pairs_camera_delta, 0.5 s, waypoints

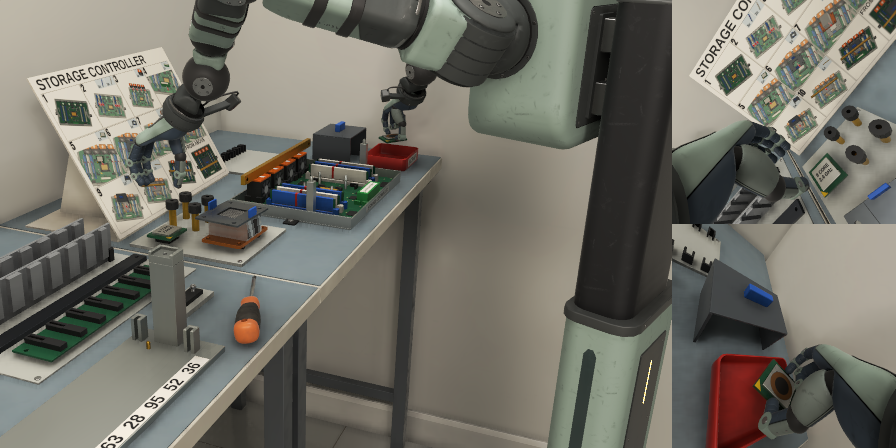R 132 -197 1732, -2 93 36, -36 -34 87, 25, tips 14 13 91, 13 65 91, 5 37 53, -8 36 47. L -284 -74 1225, -2 93 36, 93 14 -33, 40, tips 12 -13 105, 17 -66 105, 4 -66 105, -11 -66 102. Base. Camera 481, 2 -93 -36

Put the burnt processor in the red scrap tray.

R: position x=-1 y=+9 z=+3 rotation rx=-1.6 ry=-1.6 rz=+2.7 grip=-16 thumb thumb_x=+0 thumb_y=+9 thumb_z=-2 index index_x=+1 index_y=-9 index_z=-3 middle middle_x=+0 middle_y=+0 middle_z=+0 ring ring_x=+0 ring_y=+0 ring_z=+0 | L: position x=+0 y=+0 z=+0 thumb thumb_x=+0 thumb_y=+0 thumb_z=+0 index index_x=+0 index_y=+0 index_z=+0 middle middle_x=+0 middle_y=+0 middle_z=+0 ring ring_x=+0 ring_y=+0 ring_z=+0 | base forward=+0 left=+0 turn_left=+0.0
